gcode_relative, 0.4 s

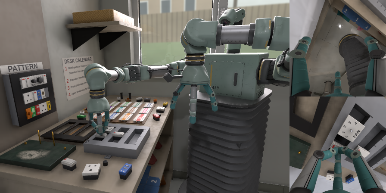R 632 -297 67, 1 0 -100, -50 87 0, 0, tips 0 -5 146, 5 3 146, -4 3 146. L 488 57 198, 0 0 -100, 0 -100 0, 142, tips 0 82 147, 71 -41 147, -71 -41 147. Base. Camera 1016 361 398, -68 -69 -24, -70 71 -3

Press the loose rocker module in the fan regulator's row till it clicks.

T1 G91 G1 X-21.8 Y-24.8 Z31.4 A0.1 B-0.1 C-2.8 S30.7
T1 M100 (thumb) 0.0 -59.3 34.6
T1 M100 (index) 59.7 34.0 53.6
T1 M100 (middle) -60.8 35.1 54.9
T2 G91 G1 X0.8 Y-0.6 Z-0.3
